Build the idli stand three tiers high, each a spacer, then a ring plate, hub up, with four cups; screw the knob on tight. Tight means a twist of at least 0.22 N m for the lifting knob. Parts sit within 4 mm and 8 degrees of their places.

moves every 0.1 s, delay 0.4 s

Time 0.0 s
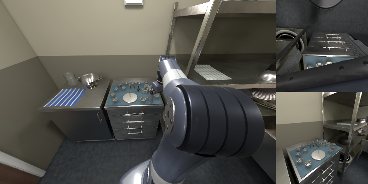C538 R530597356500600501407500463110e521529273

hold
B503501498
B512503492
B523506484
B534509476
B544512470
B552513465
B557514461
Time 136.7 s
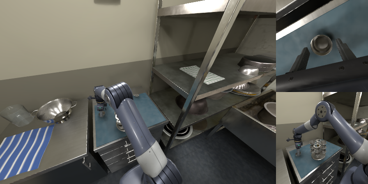C538 R418657380483599496479500598066e477562324

R501499499500500500478
hold
hold
hold
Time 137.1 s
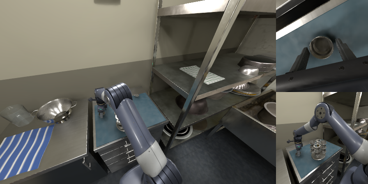C538 R418660380483599496479500598066e476562325

hold
hold
R502485498
R503471496
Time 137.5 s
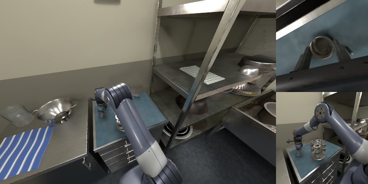C538 R418660380483599496479500598053e476562325

R507459488
R512455479
R517454473
R522459470
R528462469
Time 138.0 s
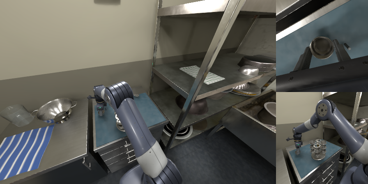C538 R420649377483599496479500598053e479557320

R532466470
R537469471
R540472473
R545474476
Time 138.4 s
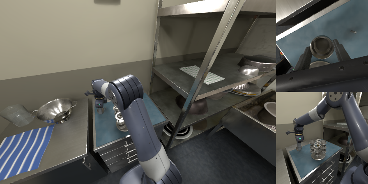C538 R429631365483598497479499598053e490543307

R547478481
R550485486
R548493491
R534503496
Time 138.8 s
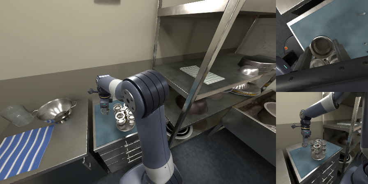C538 R445619353483598497479499598053e504533292

R520510499
R508508501
R503503501
hold
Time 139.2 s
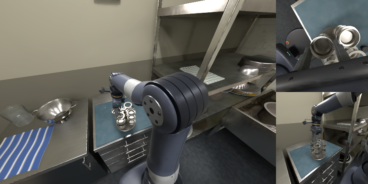C537 R463615349483598497479500598053e513530283

hold
hold
hold
hold
R500500500
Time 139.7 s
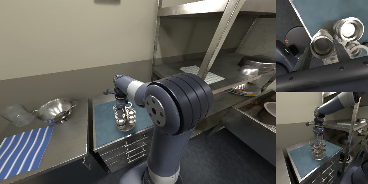C538 R466618349483599496479500598053e515530282

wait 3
R501505500
R502510500
R502513500
R501511500
R500509499
R500505499500500500510
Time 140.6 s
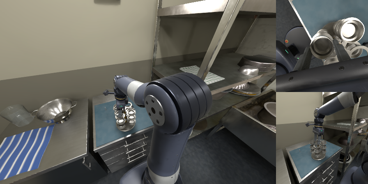C538 R466620349483599496479500598053e514530283

hold
R501500500
hold
hold
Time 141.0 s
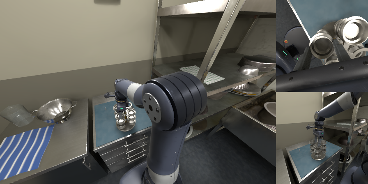C538 R466624349483599496479500598053e513531285

hold
R501491501
R504483505
R514482518500498499500
R523487532501496496500
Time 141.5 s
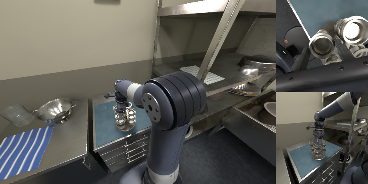C538 R466624349483599496479500598063e513531285

R527493543501494494500
R526499546502493494500
R525503549502492493500
R524506549503492492503
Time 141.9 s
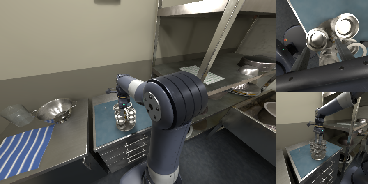C537 R472618357486599497476500597063e513531287

R521509550504492492500
R519511550504492492500
R517514551504491492500
R515516551505491492500
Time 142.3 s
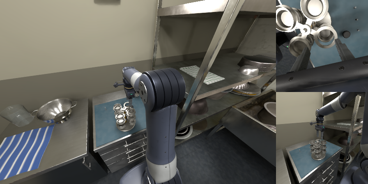C538 R482619378497600498465501594066e510536303

R512518550505491492500
R510519550505491492503
R508522550505492493500
R506525550506492493500
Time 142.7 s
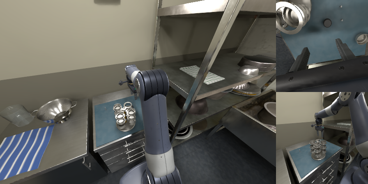C538 R490624400509600504453501588066e507545319

R504527548506492494500
R502529545506492494500
R500532541505492494500
R498532535505493495500
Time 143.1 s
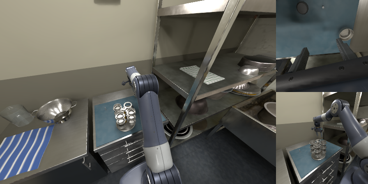C538 R494634422519598512443501582069e504559335

R497529524
R498521511502498499500
R498510503
hold
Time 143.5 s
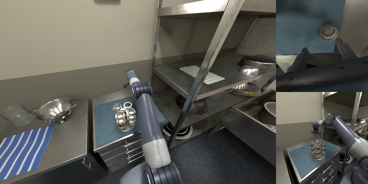C538 R494647440525595521434501575069e501577348

hold
hold
hold
hold
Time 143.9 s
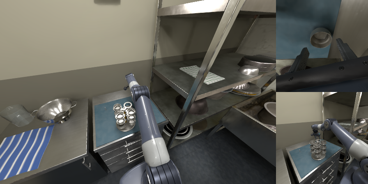C538 R493653443526594522433501574069e500582350

hold
R501499498
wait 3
R500506499500500500497
R499512498
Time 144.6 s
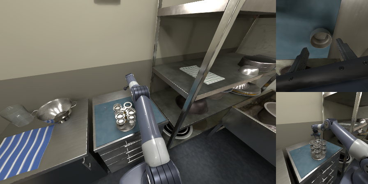C538 R493653443526594523433501574069e500581350

R499513498
R499510499
R500506499
hold
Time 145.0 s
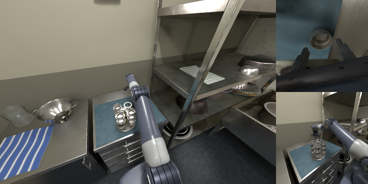C538 R493656443526594522433501574066e500582350

hold
R501499499501500500478
hold
hold
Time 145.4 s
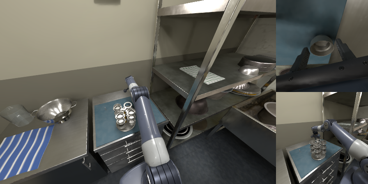C538 R493659443526594522433501574066e499583351

hold
hold
hold
hold
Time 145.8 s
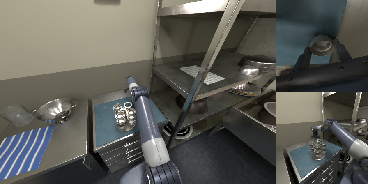C538 R493659443526594523433500574053e499582350

hold
R500487499
R499473496
R498463488
R496457478
R494458469
R492464464
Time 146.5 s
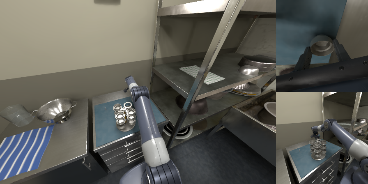C538 R493656443526594523433500574052e500580349

R491468460
R491471456
R491475455
R490477454
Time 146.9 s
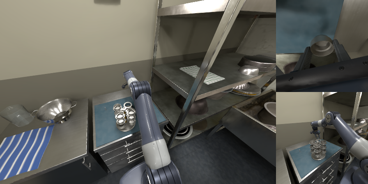C538 R491639432526594524433500574052e500563338

R489478452
R490480453
R490482452
R490484451
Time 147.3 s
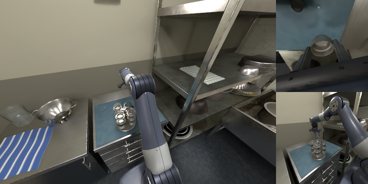C538 R487628416526594524433500574052e501551326

R490487452
R491491456
R493498467
R496504481
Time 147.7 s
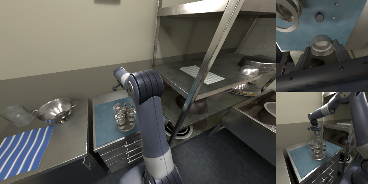C538 R481618393526594524432500574052e503538305

R498504492
R500501497
hold
hold
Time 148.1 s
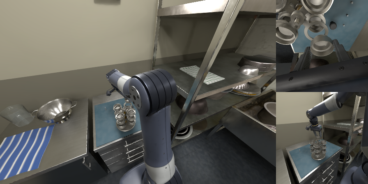C537 R478616377525594524433500574052e506534296

hold
hold
R501499501
hold
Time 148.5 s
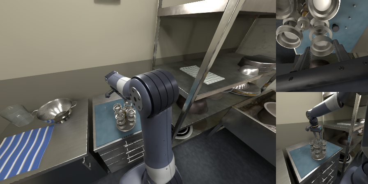C538 R477617375525594523433500574052e506534295

R501500500
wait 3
R500505499
R500510499
R500513499
R500514499
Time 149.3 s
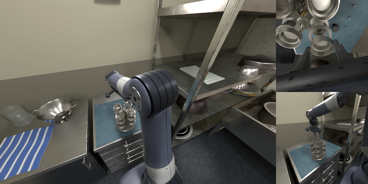C538 R477617375525594523433500574052e506534295

R501511499
R501506500500500500510
hold
hold
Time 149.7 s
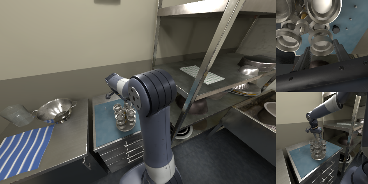C538 R477622375526594523433500574052e504535296

hold
hold
hold
R502491500
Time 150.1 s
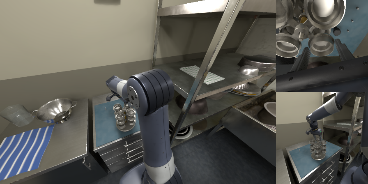C538 R477624375526594523433500574062e504535297

R504484501499500501500
R516492508498499503500
R526507518496499505492
R526521526493498507500
R518531532491497509486
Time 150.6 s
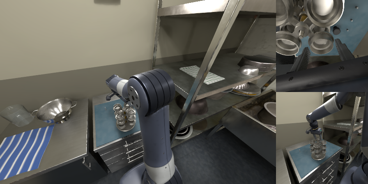C538 R477621375525594523433500574062e505535296

R505536533492497509500
R496539532492498509500
R489540527492498508500
R486540522493498507500
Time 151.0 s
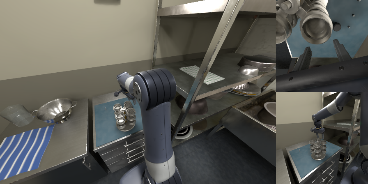C538 R487628386515598514430500572048e507538306

R489531512496498505500
R495521504498499503500
R498510500
hold
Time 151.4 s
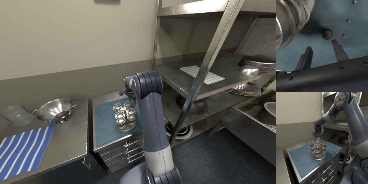C538 R483646398503600502428501569048e504550325

R500499499
hold
hold
hold
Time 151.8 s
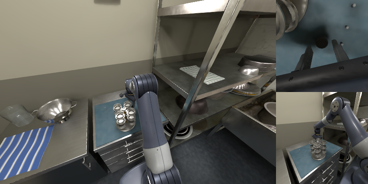C538 R482652400500600500427500569048e503553329

hold
hold
R501499498
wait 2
R500499500
R500504500500500500497
R500513499
R501518498
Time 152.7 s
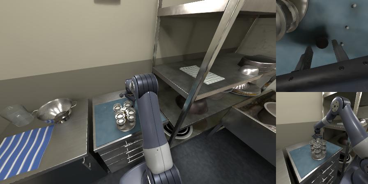C538 R482652399500600500427500569048e503553329

R501518499
R501512499
R501505499
hold
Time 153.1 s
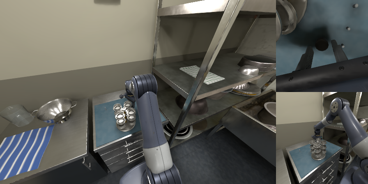C538 R481657399500600500427500569045e503554331

hold
R500499499500500500477
hold
hold
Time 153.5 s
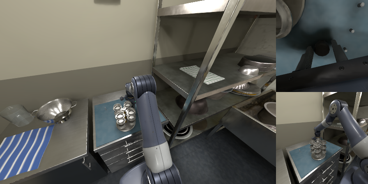C538 R482660399500600500427500569045e502556332

hold
hold
hold
hold
hold
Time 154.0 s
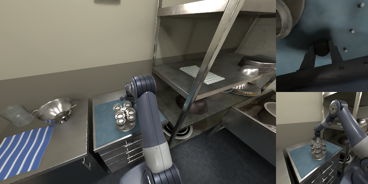C538 R481660399500600500427500569032e502556332

R501487499500499500500
R501473499500496500500
R500459498500490501500
R499451496500484500500
R499447493500481500500
R498447489500479500500
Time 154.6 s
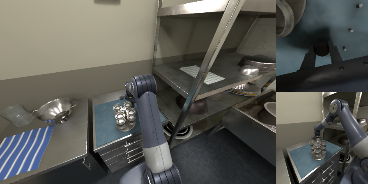C538 R482657399500600500426501568032e503555331

R497450485500478500500
R496453480499477500500
R494455474499477500500
R492459468500477500500
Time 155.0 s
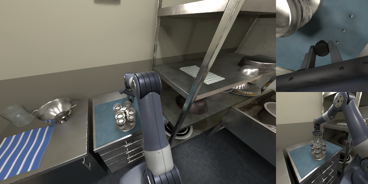C538 R481633396500600500410500544032e505546320

R491466462500478500500
R490472456499478500500
R490482454499481500500
R490492457499484500500
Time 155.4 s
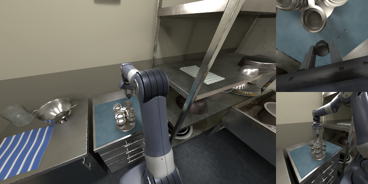C538 R478613386500600500401500510032e507538308

R492501468499489500500
R496507481499495500500
R499506492
R500502498500500501500
